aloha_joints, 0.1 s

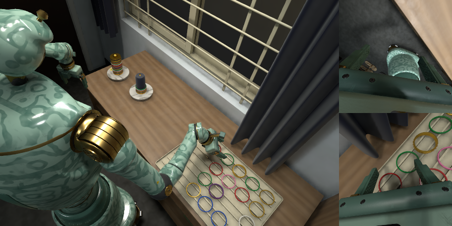R joints 10 27 5 90 10 -85 -90, 460 -562 71, 31 -66 -68, -90 -43 0, 81. L joints 80 60 -91 115 103 -94 95, 423 279 165, 1 0 -100, 17 -98 0, 110. Torso joints 319. Base. Camera -132 -501 980, 58 23 -78, 42 -90 5
[1.396, 1.046, -1.591, 2.001, 1.789, -1.641, 1.651, 1.00, 0.172, 0.479, 0.088, 1.565, 0.174, -1.486, -1.563, 0.74, 0.319, 0.000, 0.000, 0.000]

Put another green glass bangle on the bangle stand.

[1.396, 1.047, -1.591, 2.001, 1.790, -1.641, 1.650, 1.00, 0.213, 0.491, 0.131, 1.471, 0.162, -1.492, -1.521, 0.74, 0.319, 0.000, 0.000, 0.000]
